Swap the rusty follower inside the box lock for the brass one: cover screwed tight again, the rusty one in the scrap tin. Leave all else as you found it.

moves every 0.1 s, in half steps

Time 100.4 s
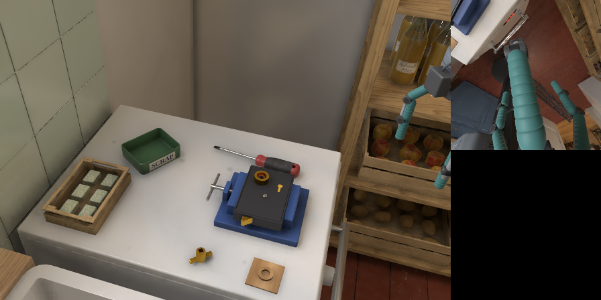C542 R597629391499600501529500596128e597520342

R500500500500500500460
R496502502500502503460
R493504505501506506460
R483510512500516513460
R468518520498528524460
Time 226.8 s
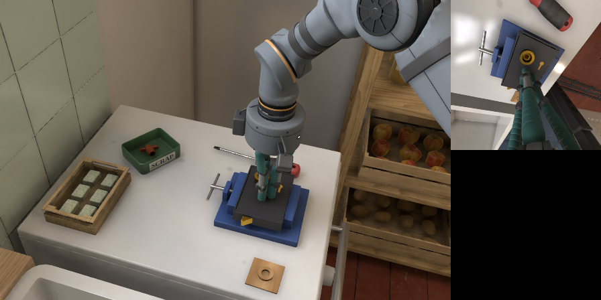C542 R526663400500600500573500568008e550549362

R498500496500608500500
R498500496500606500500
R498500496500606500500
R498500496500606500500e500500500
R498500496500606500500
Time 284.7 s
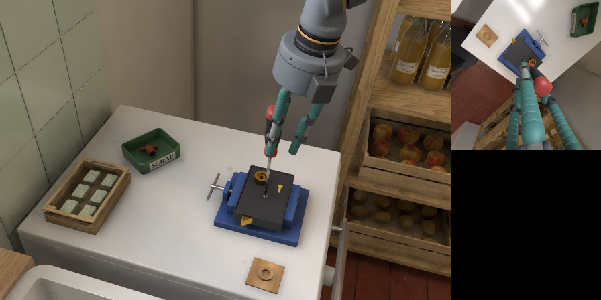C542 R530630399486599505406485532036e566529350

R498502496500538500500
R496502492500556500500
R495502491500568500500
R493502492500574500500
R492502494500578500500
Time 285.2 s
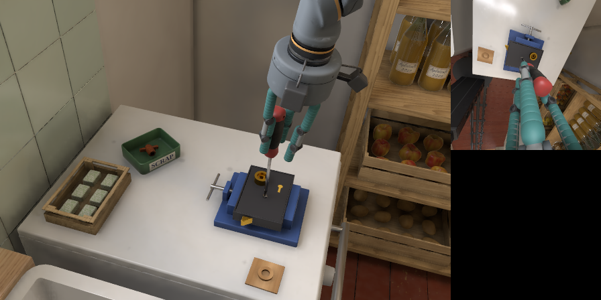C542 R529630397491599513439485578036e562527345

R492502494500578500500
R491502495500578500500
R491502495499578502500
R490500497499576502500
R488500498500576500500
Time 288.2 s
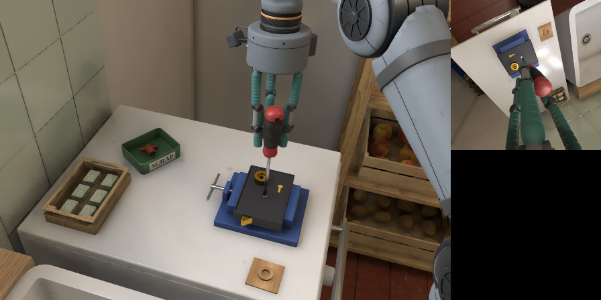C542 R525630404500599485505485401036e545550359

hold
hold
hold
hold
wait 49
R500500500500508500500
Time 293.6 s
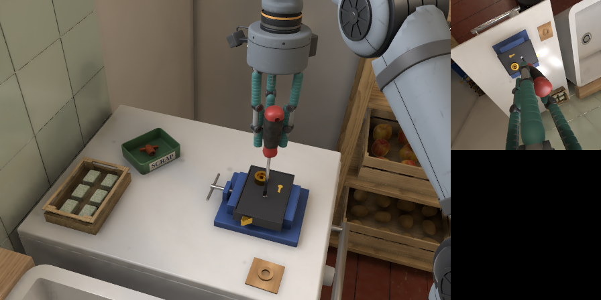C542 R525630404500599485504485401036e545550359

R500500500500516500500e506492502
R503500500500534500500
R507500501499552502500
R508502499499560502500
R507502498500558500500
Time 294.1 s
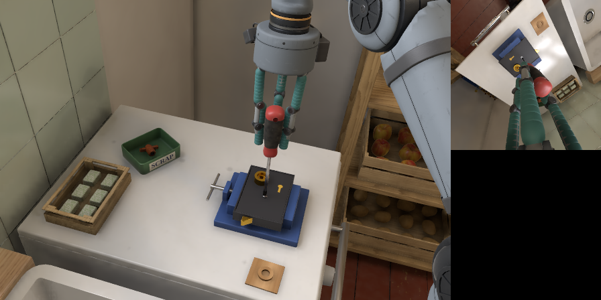C542 R527630404495599486473485405036e548547358

R503502497498544499500
R501502498498528499500
hold
hold
hold
hold
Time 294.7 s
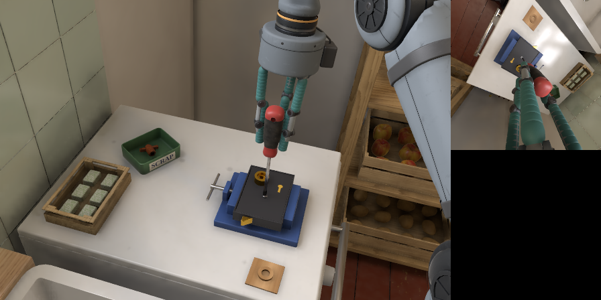C542 R527630404493599488456486412036e548546357

hold
hold
hold
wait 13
R498498499497498500500
R497496500497492500500
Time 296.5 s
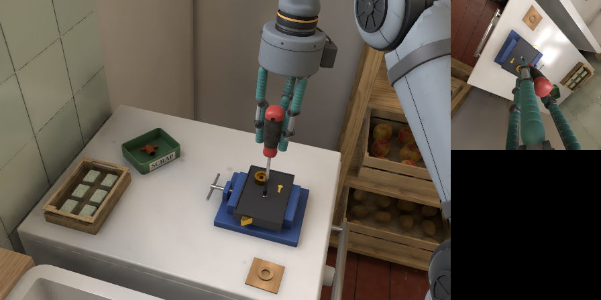C542 R527630404493599487455486412036e548546357

R497490500500492500500
R500480500
R503460500500496503500
R503446505501494506500
R510460516503484518500
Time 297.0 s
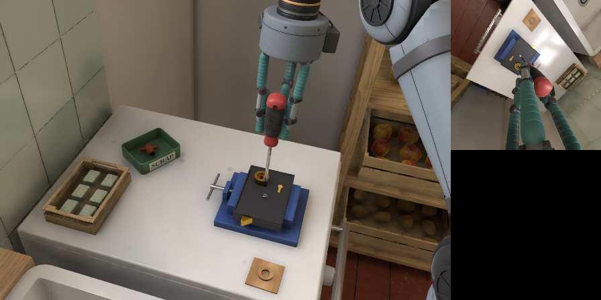C542 R527622404492599487460485409036e550544357

R519486528508472532500
R528516538516460544500
R530536545527450553500
R528548545537448556500
R523556544545452552500
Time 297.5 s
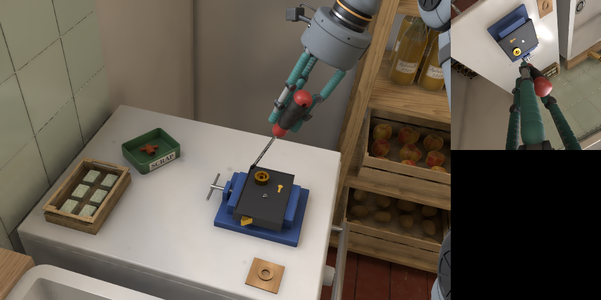C542 R534627414457590496502497400036e567542360

R519562544553456548500
R514568540562458545500
R510572539568464540500e552582522
R503576538574470536500e546606522
R495582537580474531500
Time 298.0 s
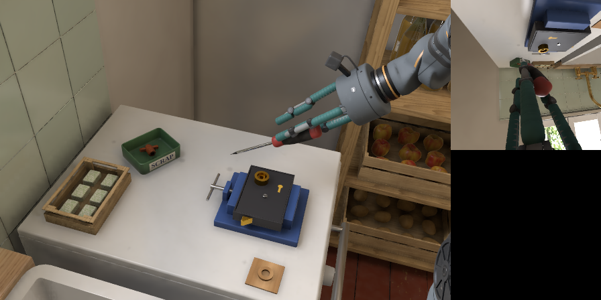C542 R537645425424562519528557423036e582561367

R493586538584480527500
R488586537584488524500
R484584536579494517500
R484576526561500511500
R489562514539502506500
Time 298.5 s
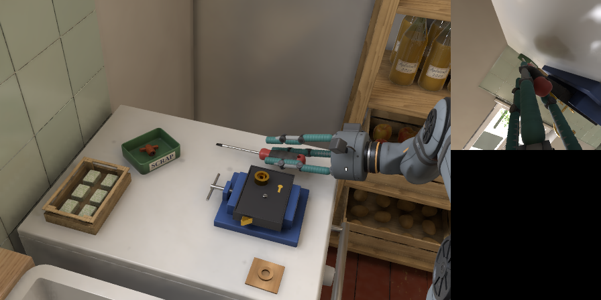C542 R534667434412526540521596482036e587601369

R495542506519502502500
R499524502
R500512500
R497508497500500500500
hold
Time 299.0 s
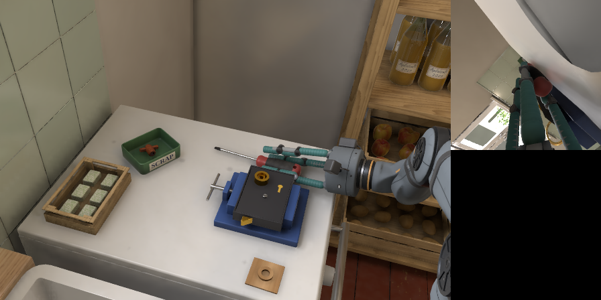C542 R534673435412521543519598491036e587610368

hold
hold
R498504499
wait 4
R498502499498500499510
R498500499498500499522
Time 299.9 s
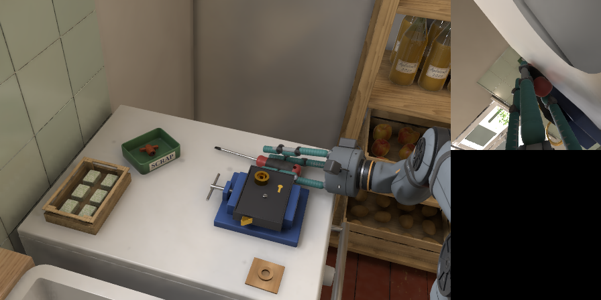C542 R534673435412522543520598490041e587610368

R498494499500500500500
R498488499500500500540
R500476500500500500537
R501462498
R505446494
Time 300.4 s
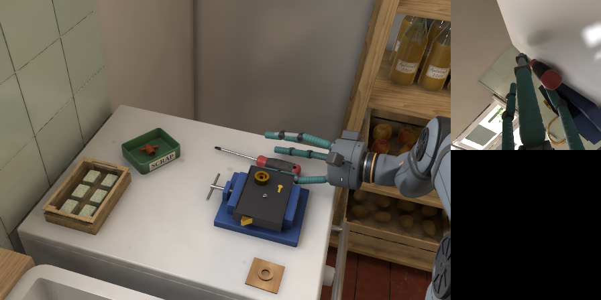C542 R535667436413522543520598491080e587605368

R510440485
R523440472
R535444464
R548446472
R548454482
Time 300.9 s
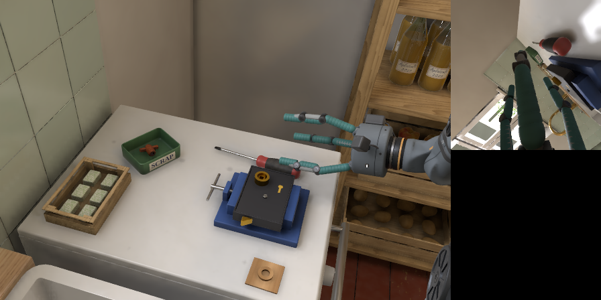C542 R543652430413522544520598491090e591591364

R533470488
R518482491
R507492495
hold
hold
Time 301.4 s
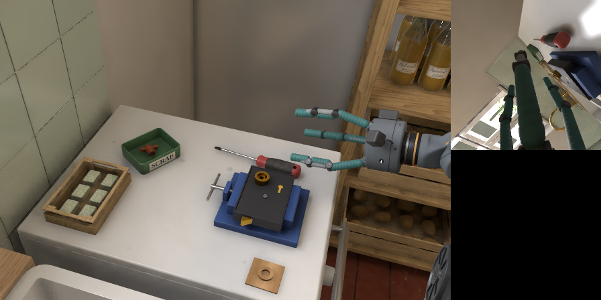C542 R547649428413522543520598490090e595586362

hold
hold
hold
hold
hold
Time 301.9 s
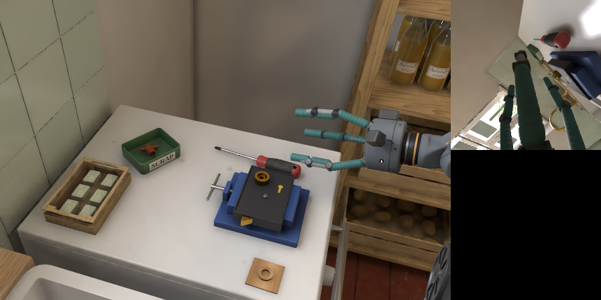C542 R547648428412522543519598490090e595586362

hold
hold
hold
hold
hold
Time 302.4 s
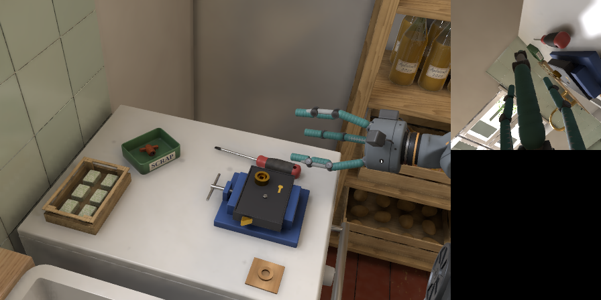C542 R547648428412522543519598490090e595586362

done
